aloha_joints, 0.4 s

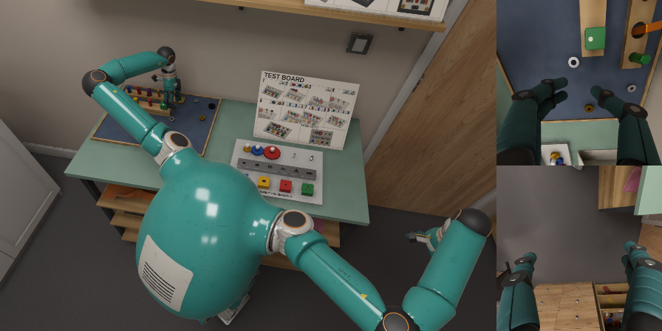R joints 104 141 -69 109 115 -99 -30, 271 -555 1013, 0 0 -100, 89 46 0, 126, tips 0 -75 146, 12 74 147, -12 74 147. L joints 89 126 -70 106 -68 80 26, 363 541 917, 0 0 -100, 93 37 0, 34, tips 0 26 145, 12 -25 147, -12 -25 147. Torso joints 371. Base. Camera -279 -306 1824, 50 33 -80, 60 -80 5
[1.559, 2.198, -1.230, 1.856, -1.191, 1.401, 0.446, 0.27, 0.000, 0.026, 0.145, 0.012, -0.025, 0.147, -0.012, -0.025, 0.147, 1.821, 2.455, -1.209, 1.898, 2.015, -1.724, -0.523, 1.00, 0.000, -0.075, 0.146, 0.012, 0.074, 0.147, -0.012, 0.074, 0.147, 0.371, 0.000, 0.000, 0.000]

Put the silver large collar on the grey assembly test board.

[1.488, 2.226, -1.367, 1.893, -1.212, 1.192, 0.387, 0.27, 0.000, 0.026, 0.145, 0.012, -0.025, 0.147, -0.012, -0.025, 0.147, 1.821, 2.455, -1.209, 1.898, 2.015, -1.724, -0.523, 1.00, 0.000, -0.075, 0.146, 0.012, 0.074, 0.147, -0.012, 0.074, 0.147, 0.371, 0.000, 0.000, 0.000]
